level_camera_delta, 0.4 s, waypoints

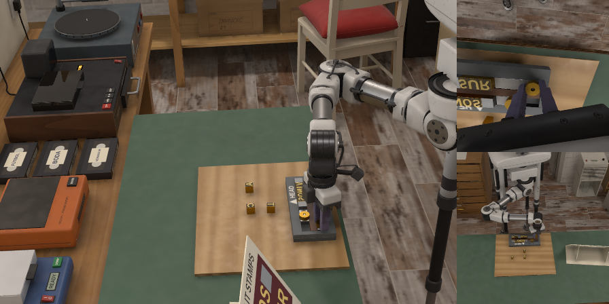R 167 1103 1358, 0 100 0, 32 0 -95, 23. Base. Camera 1150, -3 55 84, 100 5 0

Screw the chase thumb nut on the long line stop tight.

R500500500501615500490 B500500500
